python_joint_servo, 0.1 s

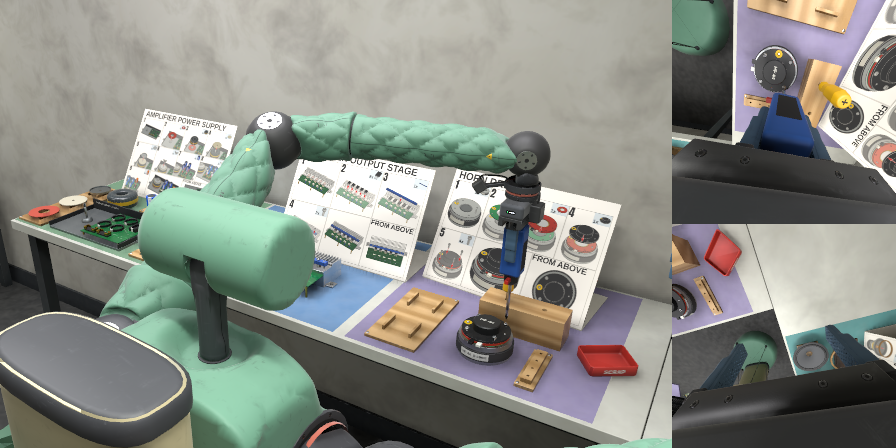R joints 155 65 -132 102 -64 103 -150, 644 -512 336, 0 0 -100, 0 -100 0, 110. L joints 118 11 -101 84 -63 88 -19, 767 -150 236, 0 0 -100, 100 3 0, 42. Torso joints 452. Camera -435 -538 828, 75 52 -40, 57 -82 0
right.servo_j([2.699, 1.138, -2.305, 1.779, -1.110, 1.805, -2.612])
right.gripper.move(0.110)
left.servo_j([2.055, 0.196, -1.757, 1.458, -1.100, 1.538, -0.331])
left.gripper.move(0.042)
torso.move(0.452)

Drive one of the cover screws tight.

right.servo_j([2.698, 1.138, -2.306, 1.778, -1.111, 1.804, -2.613])
left.servo_j([2.054, 0.195, -1.757, 1.458, -1.100, 1.538, -0.331])
left.gripper.move(0.032)
